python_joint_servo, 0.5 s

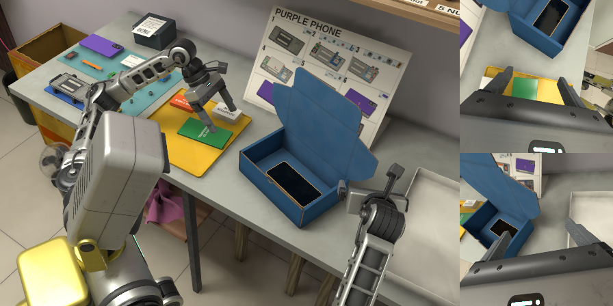R joints 95 42 -63 75 -80 67 -15, 614 -159 167, 54 63 -56, 75 -66 0, 110. L joints 92 63 -58 95 -70 92 -22, 467 259 115, 28 -50 -82, -87 -49 -1, 90. Torso joints 172. Base. Camera 25 -558 973, 34 59 -73, 87 -49 1
right.servo_j([1.665, 0.729, -1.092, 1.307, -1.396, 1.164, -0.263])
right.gripper.move(0.110)
left.servo_j([1.614, 1.100, -1.011, 1.662, -1.227, 1.601, -0.388])
left.gripper.move(0.090)
torso.move(0.172)
base.move(0.000, 0.000, 0.000)

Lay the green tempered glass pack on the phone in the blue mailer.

right.servo_j([1.664, 0.729, -1.092, 1.307, -1.396, 1.163, -0.263])
left.servo_j([1.453, 1.386, -1.002, 1.770, -1.184, 1.492, -0.517])
